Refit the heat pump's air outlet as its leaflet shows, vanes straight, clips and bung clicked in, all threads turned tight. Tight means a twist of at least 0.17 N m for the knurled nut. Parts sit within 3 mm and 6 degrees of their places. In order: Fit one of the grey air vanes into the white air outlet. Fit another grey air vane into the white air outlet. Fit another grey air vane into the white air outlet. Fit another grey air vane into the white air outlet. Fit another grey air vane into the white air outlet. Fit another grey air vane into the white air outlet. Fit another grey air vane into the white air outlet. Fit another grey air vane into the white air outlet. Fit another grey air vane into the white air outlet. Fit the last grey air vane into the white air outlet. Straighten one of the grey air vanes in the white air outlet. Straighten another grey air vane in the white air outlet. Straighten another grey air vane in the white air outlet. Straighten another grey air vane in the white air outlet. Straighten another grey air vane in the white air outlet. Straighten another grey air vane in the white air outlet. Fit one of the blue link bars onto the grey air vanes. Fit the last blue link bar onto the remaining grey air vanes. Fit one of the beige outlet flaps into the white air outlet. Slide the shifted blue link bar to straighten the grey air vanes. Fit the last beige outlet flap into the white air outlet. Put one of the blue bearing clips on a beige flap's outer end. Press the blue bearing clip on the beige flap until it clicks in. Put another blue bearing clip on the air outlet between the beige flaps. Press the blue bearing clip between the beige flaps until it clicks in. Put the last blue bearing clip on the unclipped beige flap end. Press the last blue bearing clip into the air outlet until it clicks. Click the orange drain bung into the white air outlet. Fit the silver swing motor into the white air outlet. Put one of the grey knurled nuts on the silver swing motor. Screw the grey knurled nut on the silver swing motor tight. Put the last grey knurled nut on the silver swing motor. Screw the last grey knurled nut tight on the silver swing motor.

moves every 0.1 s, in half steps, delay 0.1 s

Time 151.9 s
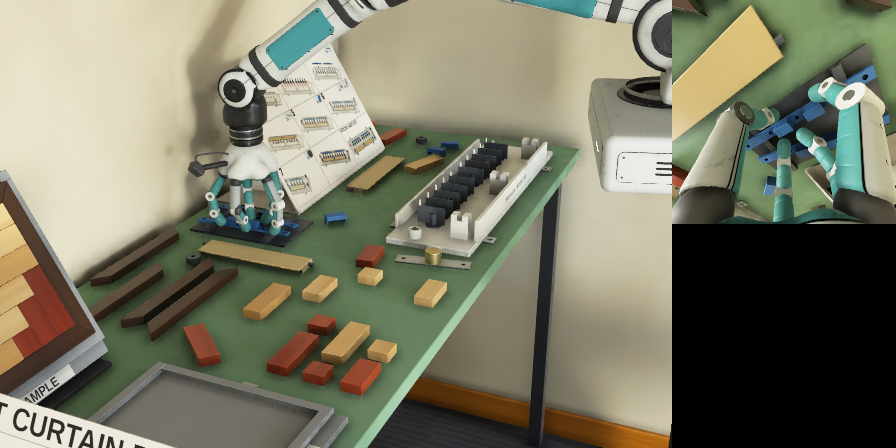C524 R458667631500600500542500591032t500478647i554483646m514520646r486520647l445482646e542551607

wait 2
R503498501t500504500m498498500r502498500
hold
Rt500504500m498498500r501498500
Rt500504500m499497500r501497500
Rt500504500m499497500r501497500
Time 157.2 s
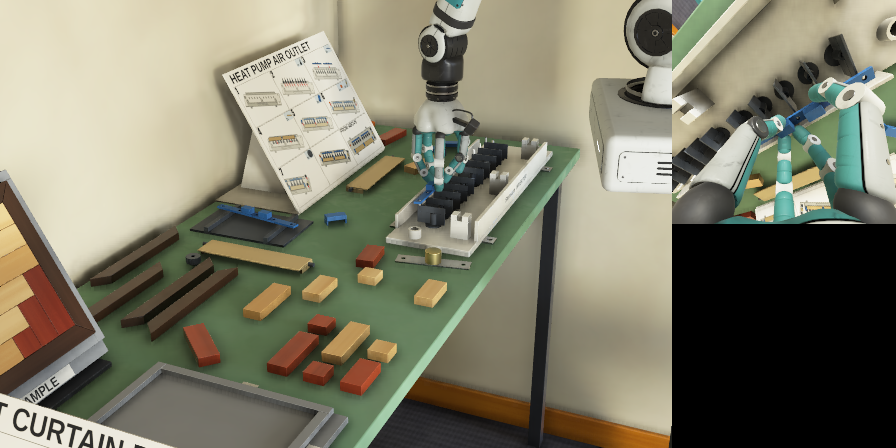C524 R547657658500600498410500543016t500490649i554483646m511516650r489516650l445482646e583506624

R502506499
hold
hold
Rt500496500m502502500r498502500
hold
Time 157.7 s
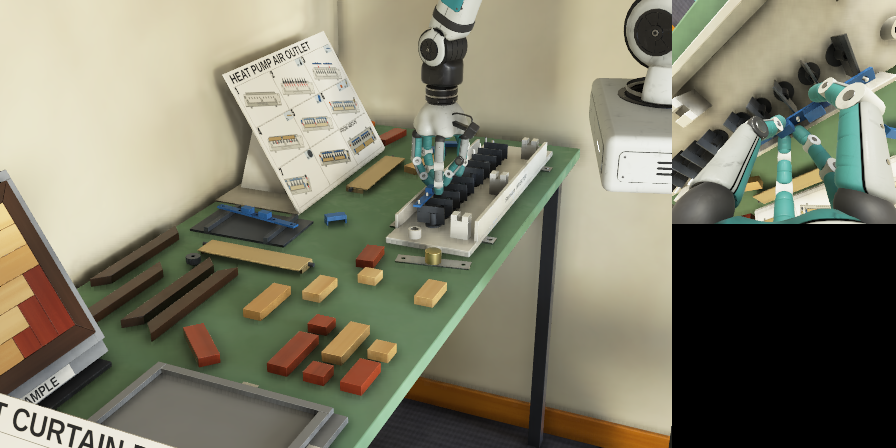C524 R547658658500600499410500543016t500490649i554483646m511516650r489516650l445482646e583507624

Rm502502500r498502500
Rt500496500r499502500
Rt500496500m501502500r499502500
Rm502502500r498502500
Rt500496500m502502500r498502500
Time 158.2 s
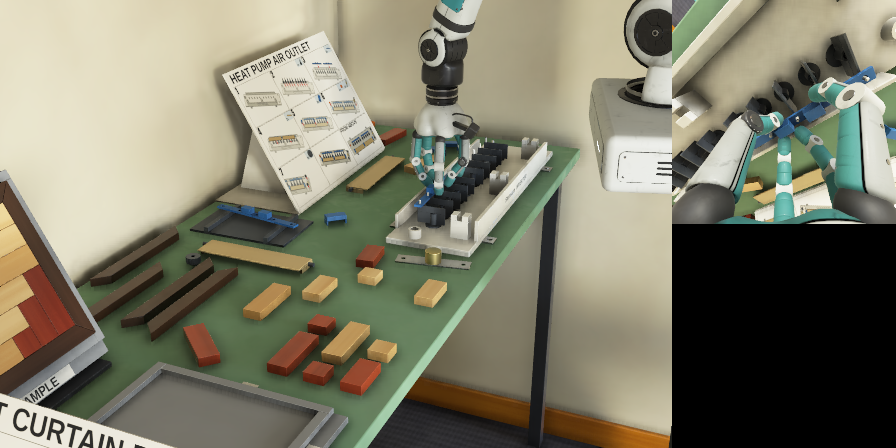C524 R547659658500600499410500543025t500483649i554483646m513519650r487519650l445482646e583507624

Rt500496500m502502500r498502500
Rm502502500r498502500
Rt500497499m502502499
Rt500497499r498502499
Rt500498499m500501499
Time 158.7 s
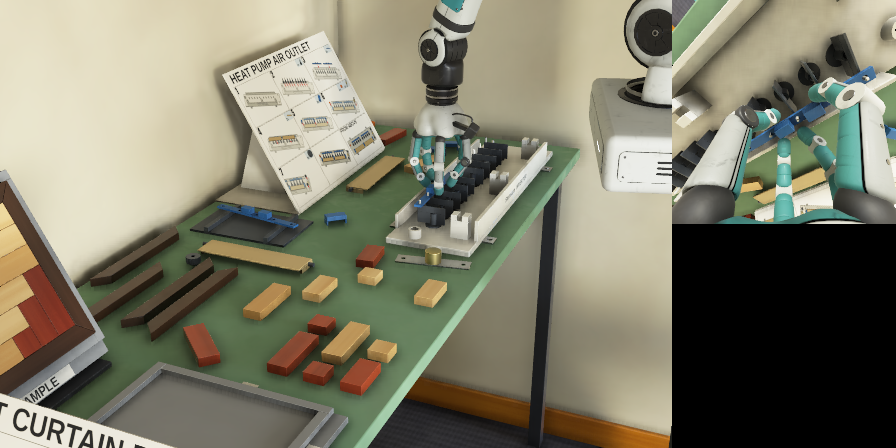C524 R547659658500600499410500543033t500479648i554483646m516521649r485521650l445482646e583507624

R502496499t500500499m499499499r500501499
R502490499m499499499r501499499
R498482497500502500500
R480472486502514499500m499499499r501498499
R460468474502528499500m499499499r501498499
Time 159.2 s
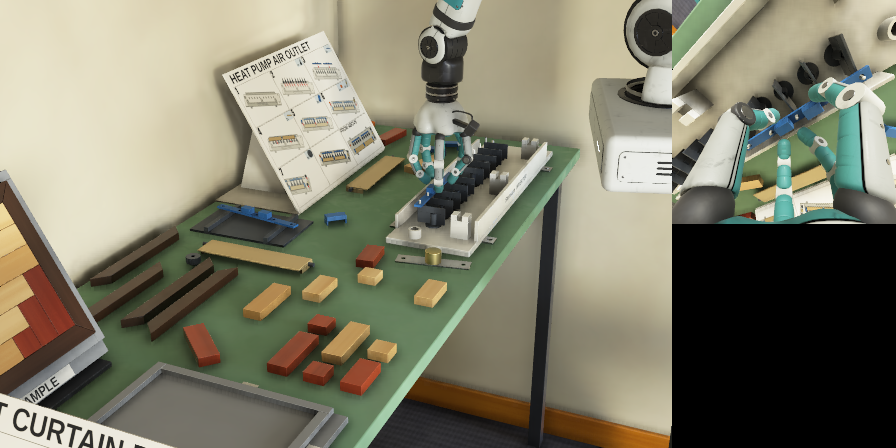C524 R547657658500600499410500544034t500478647i554483646m515521648r484522648l445482646e583506623

R432478460503544498500
R411492452503556498500
R396498451504564500500
R391498453504568500500
R389498462505570502500
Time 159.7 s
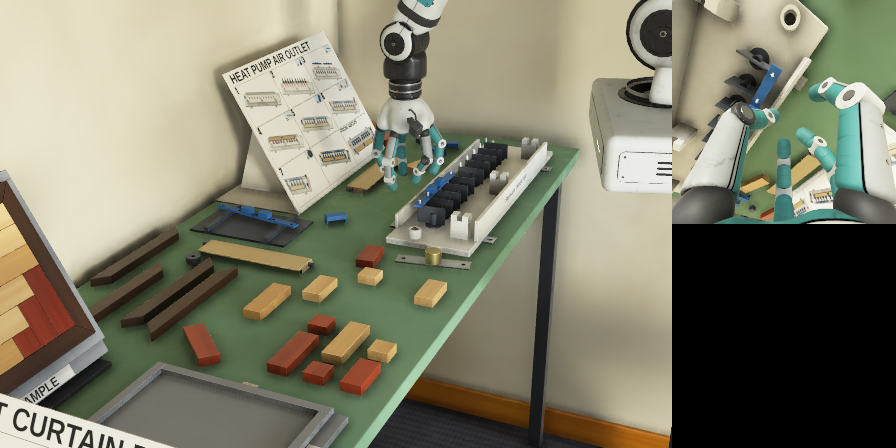C524 R524652646502600502442499581031t500478647i554483646m514520647r485520647l445482646e572508613

R386498468505570502500
R385498475505568502500
R383498483506568503500
R382500491507570505500
R383500497507568505500
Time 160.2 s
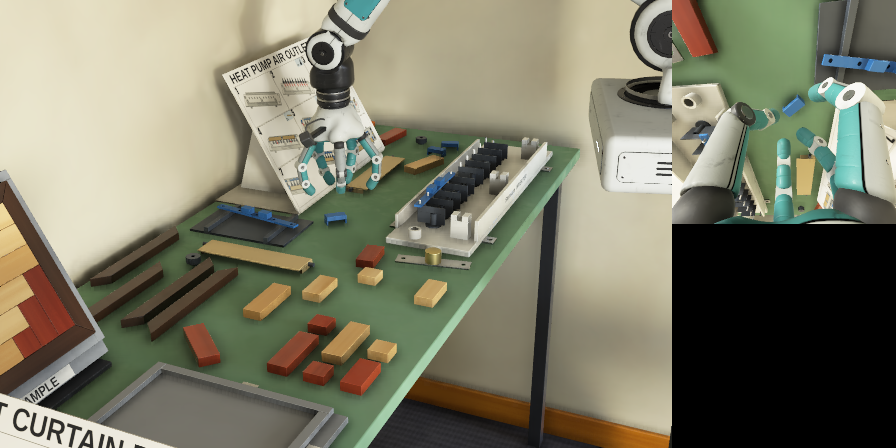C524 R495652640504600506495494600031t500478647i554483646m514520647r485520647l445482646e560518609

R387502504506566506500
R393506510506562506500
R416524510505548504500
R445540508504532503500
R473538506502516503500
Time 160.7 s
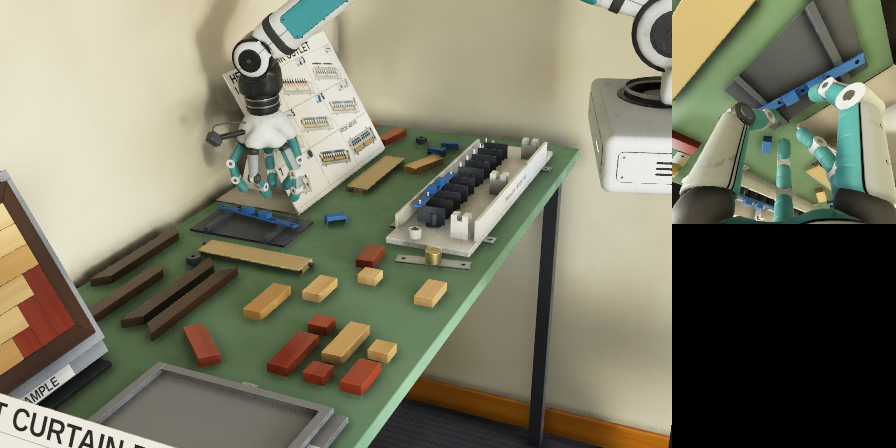C524 R465657641506599509553489584031t500478647i554483646m514520647r485520647l445482646e545544608

R492524502502506503500
R501510502
hold
hold
hold
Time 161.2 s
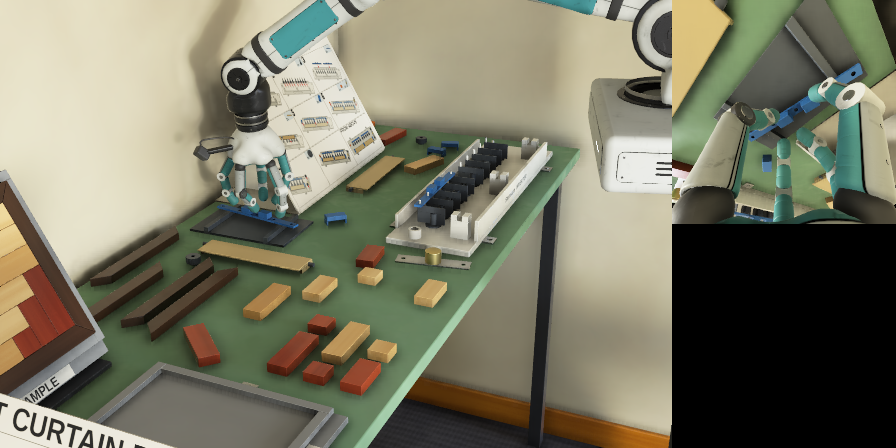C524 R463661641505599510557489581031t500478647i554483646m514520647r485520647l445482646e544547608

hold
R503500501
R504504503
R505510504
R505514504
R504518503
R503518501
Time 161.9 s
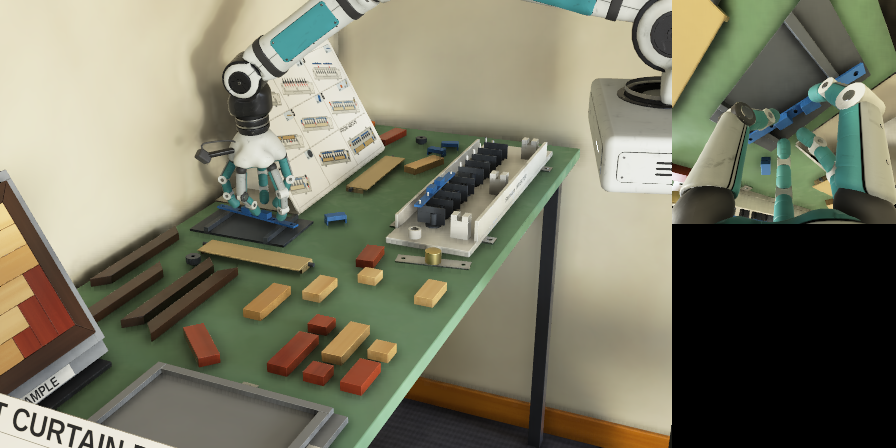C524 R463664642505599510557489581031t500478647i554483646m514520647r485520647l445482646e544549609

R503514501
R503508501
hold
R503500501
hold
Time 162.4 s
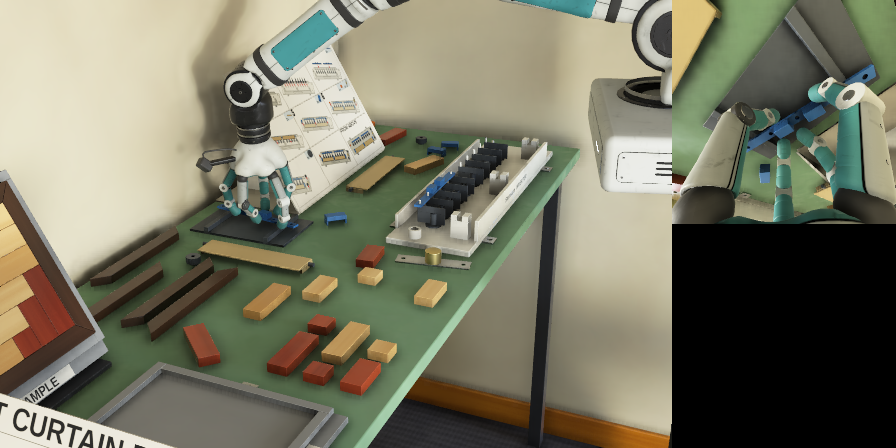C524 R463667642505599510557489581031t500478647i554483646m514520647r485520647l445482646e543551609

hold
Rt500504500m498498500r502498500
hold
Rt500504500m498498500r502498500
Rt500504500m499498500r502498500
Rt500504500m499497500r502498500
Rt500504500m499497500r501498500
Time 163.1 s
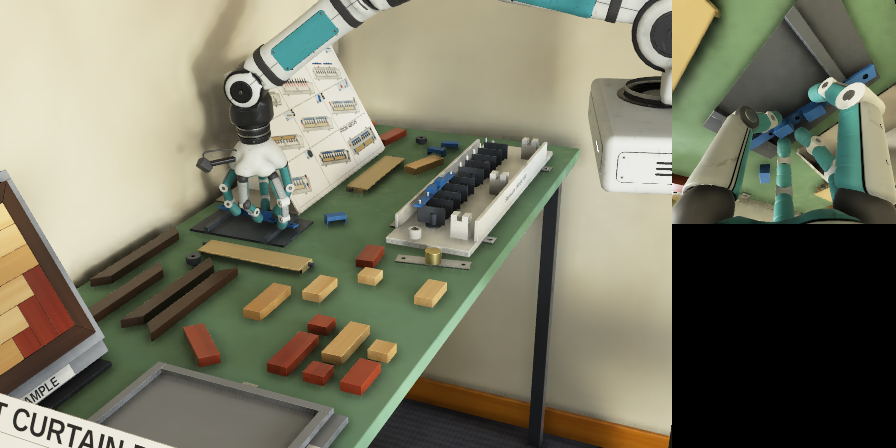C524 R463667642505599510557489581023t500484647i554483646m512517647r488517647l445482646e543551609

Rt500504500m498498500r501497500
Rt500504500m498498500r501497500
Rt500504499m498498500r502498500
Rt500505499r502498500
Rt500505499m499497500
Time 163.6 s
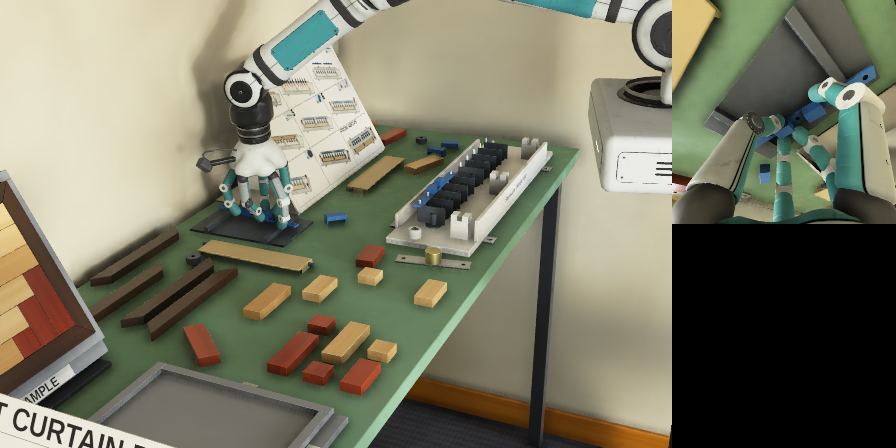C524 R463667642505599510557489581017t500488647i554483646m511515648r489515648l445482646e543551609

Rt500505499
R503498501t500505499r501497500
R503490501t500506498m500497500r500497500
R504480500t500508497
R507454496498502501500
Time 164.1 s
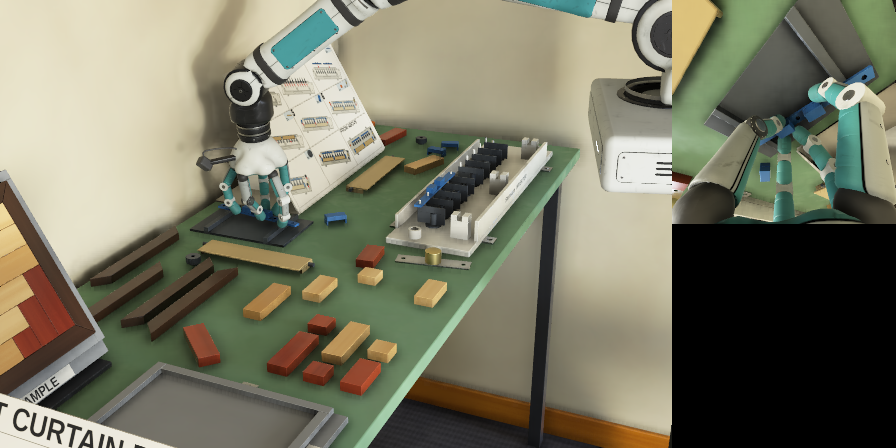C524 R463666642505599510557489581017t500490649i554483646m511516649r489516649l445482646e543550609

R515432487498506501500
R536428470498514501500
R557442454500522500500
R576464452500530500500
R591484458498536501500
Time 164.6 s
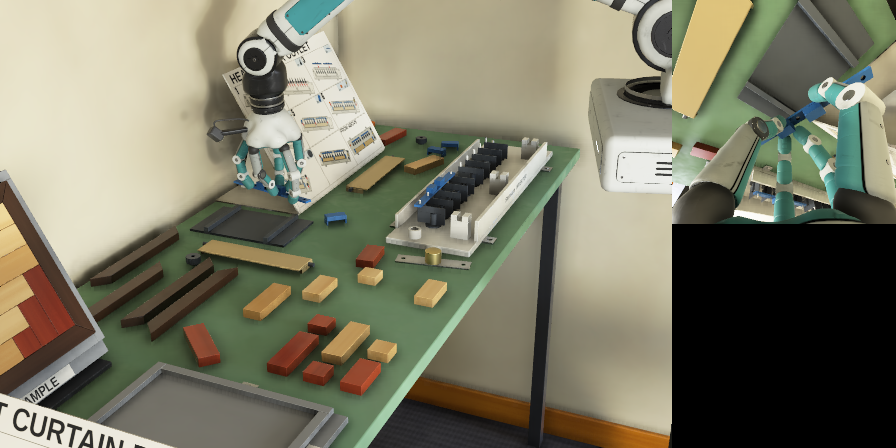C524 R472651635505600509567490574017t500491649i554483646m511517650r489517650l445482646e549533606

R600496474497536499500
R605498491497536499500
R606498513497536499500
R606498530497536499500
R603498545499536498500
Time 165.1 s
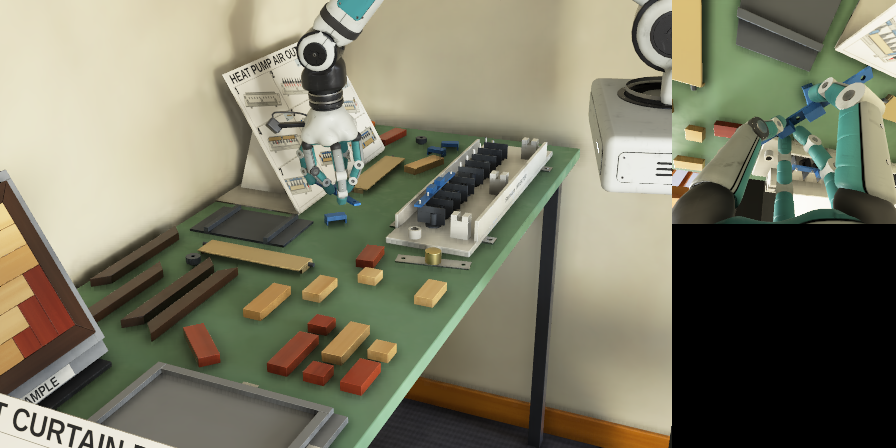C524 R502651633507600504589492544017t500491649i554483646m511517650r489517650l445482646e563513606

R601498558499536498500
R599498570499536498500
R599500577499536498500
R594500585501536497500
R591498591501536497500
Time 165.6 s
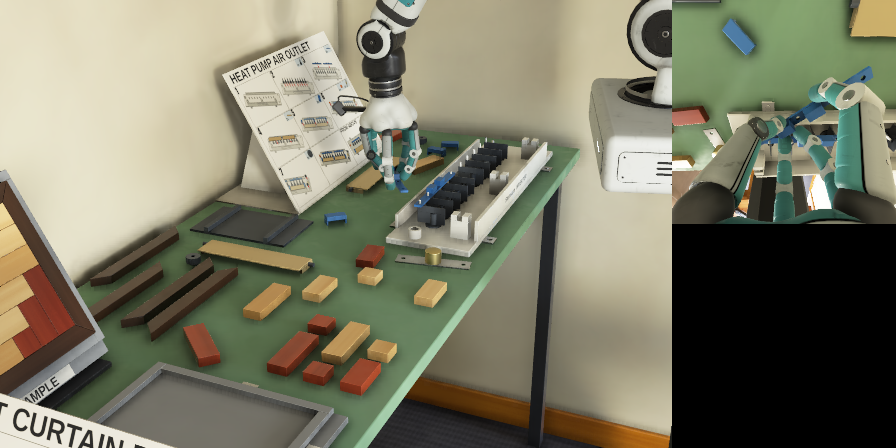C524 R529651652508600501599492512017t500491649i554483646m511517650r489517650l445482646e575508616

R589498597501536497500
R588498599501536497500
R585498606501536497500
R582498610503536496500
R580498609503536496500
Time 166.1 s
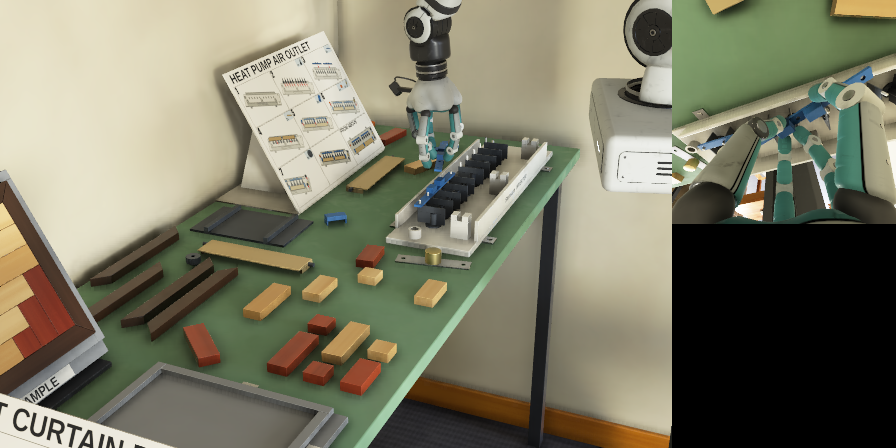C524 R552651679510599497597490478017t500491649i554483646m511517650r489517650l445482646e586509631

R573498606503532496500
R561498587503526496500
R544500565501520497500
R524504535502510499500
R510508513502504499500
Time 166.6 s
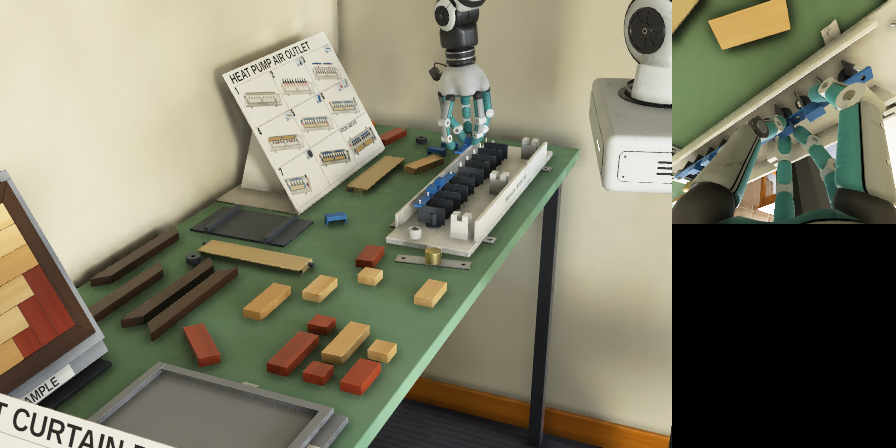C524 R566651699511599495590488457017t500491649i554483646m511517650r489517650l445482646e592514640

R503510501
R501512497
hold
hold
hold
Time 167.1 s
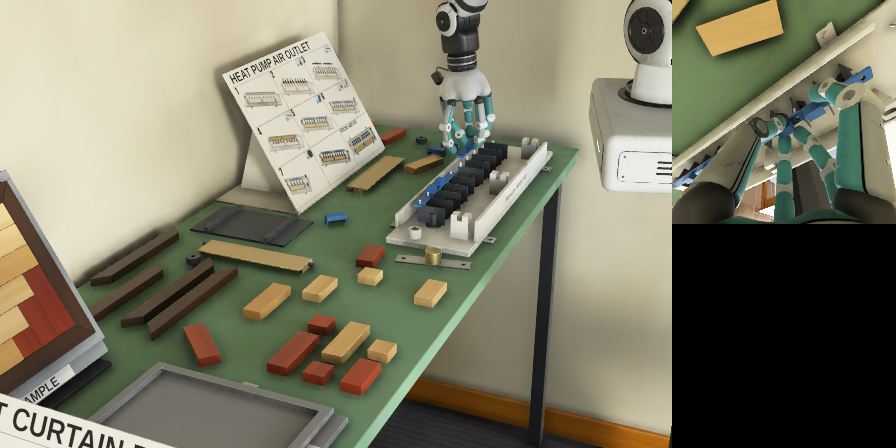C524 R566654700511599496589488457017t500491649i554483646m511517650r489517650l445482646e592516642

hold
hold
hold
R501498497
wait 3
R501500497503500501500
R503504496504500503500
R503506496504500503500
R503506498505500502500
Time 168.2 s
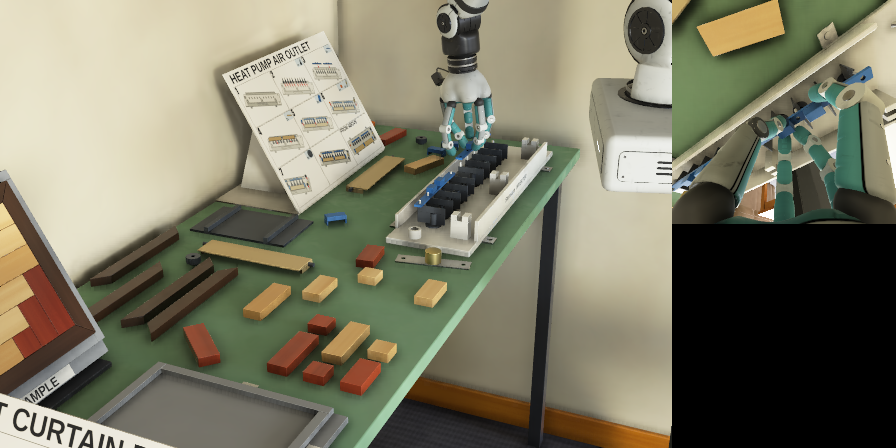C524 R566655700510599498589490456017t500491649i554483646m511517650r489517650l445482646e592516642

R503506498505500502500
R503508496
R502508499
R502508499
R502508499
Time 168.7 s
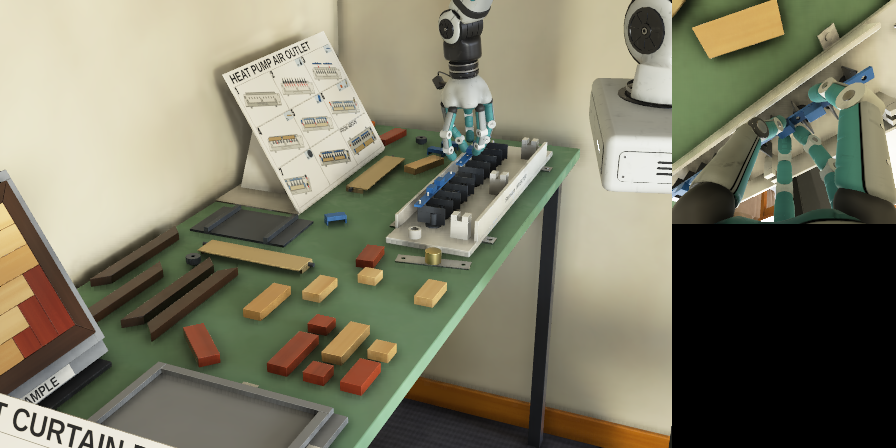C524 R566657700510600500589491456017t500491649i554483646m511517650r489517650l445482646e592516642

R501508497
R501504497
hold
hold
Rt500496500m500499500r500499500
Rm499500500r500499500
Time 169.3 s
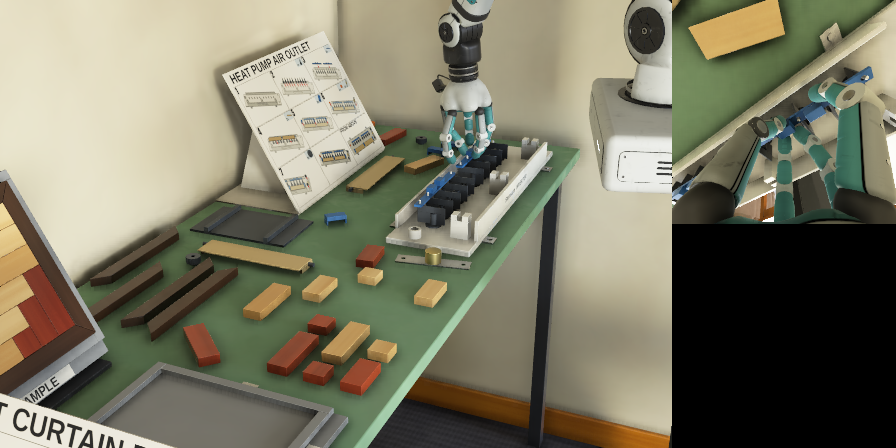C524 R566658700510600500589491456017t500491648i554483646m511517650r489517650l445482646e591517643

Rt500496500m499500500r500500499
Rt500496500m500501500r500501500
Rt500496500m501500500r500501500
R502498499t500496500m502502500r499501500
Rt500496500m502502500r498502500
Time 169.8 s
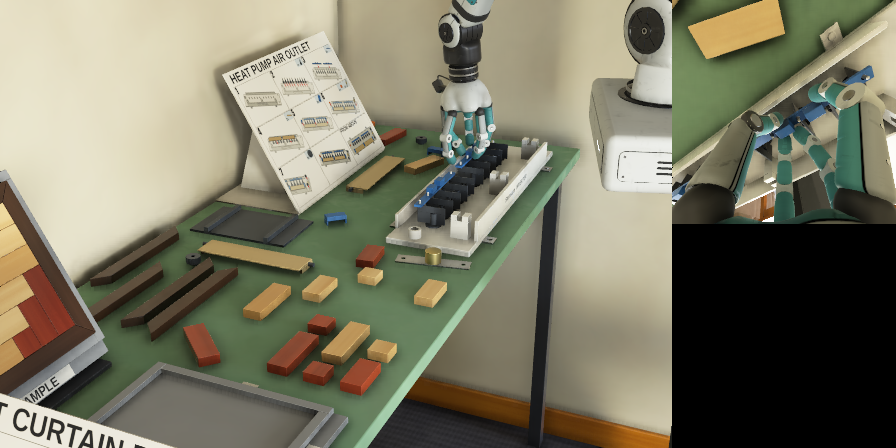C524 R566659700510600500589491456021t500484649i554483646m511517650r489517650l445482646e591517643

Rt500496499m502502500
Rt500496499m502502500r498502500
Rt500497499m502502500r498502500
Rt500498499m502502500r498502500
Rm502502500r498502500
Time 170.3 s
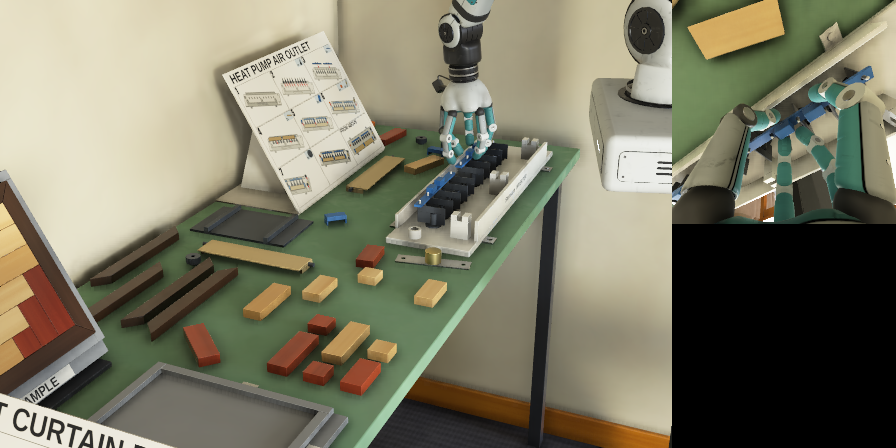C524 R566659700510600500589491456030t500478647i554483646m514520650r487519649l445482646e591517643

Rm502502500r498502500
R501490497m502502500r498502500
R496480493501496502500
R482470476499490503500m500500499r499501499
R463468459498482501500r500500499
R439478436498472501500r500499499
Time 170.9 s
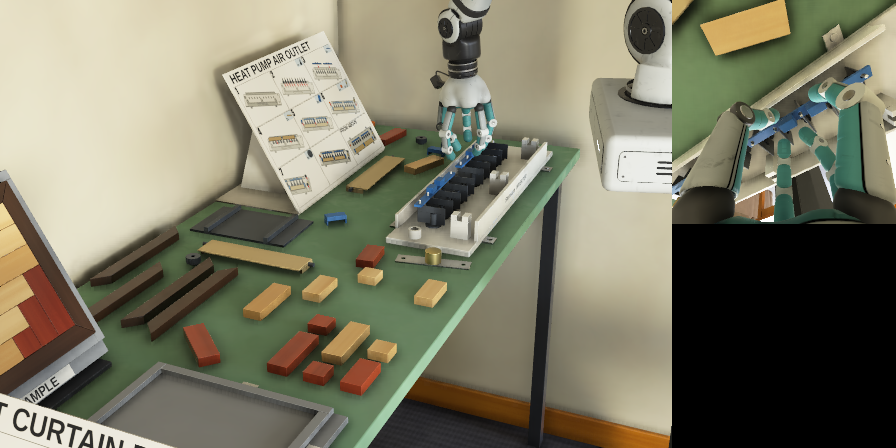C524 R564655698509600500591492459036t500478647i554483646m516522649r484522649l445482646e591515641

R418492415497464502500m499499499r501498499
R408498405495460503500m499499499
R407498403495458503500m499499499r501499499
R407498403497458504500m499499499r501499499
R407498403497458504500
